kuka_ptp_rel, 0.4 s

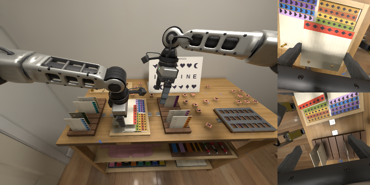R joints 104 33 -97 93 -65 90 -28, 428 -106 165, -19 11 -98, 98 -4 -20, 110. L joints 101 26 -106 114 85 -76 -2, 392 57 77, 16 0 -99, -99 1 -16, 99. Torso joints 409. Base. Head -2 40. Camera 125 -3 431, 76 -3 -65, -3 -100 0

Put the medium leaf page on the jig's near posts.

R: PTP_REL {A1 3.19, A2 3.19, A3 -2.13, A4 12.24, A5 -9.41, A6 -2.48, A7 6.04}
L: PTP_REL {A1 -4.13, A2 -0.06, A3 -0.09, A4 -5.69, A5 5.59, A6 -0.11, A7 -6.94}
L: GRIP(94.0)
